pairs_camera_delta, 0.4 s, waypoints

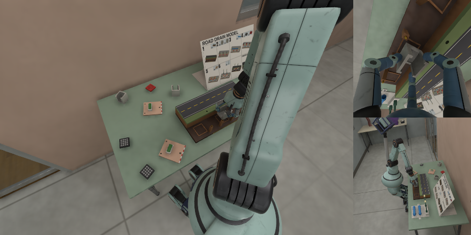R 258 -40 752, -8 42 90, -50 -80 33, 52, tips 0 -32 146, 30 17 146, -30 18 146. Base. Camera 704, 0 -55 -84

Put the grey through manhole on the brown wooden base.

position x=+0 y=+8 z=+13 rotation rx=+0.1 ry=+0.0 rz=+0.0 grip=-15 thumb thumb_x=+0 thumb_y=+11 thumb_z=-3 index index_x=-17 index_y=-6 index_z=-5 middle middle_x=+16 middle_y=-7 middle_z=-5
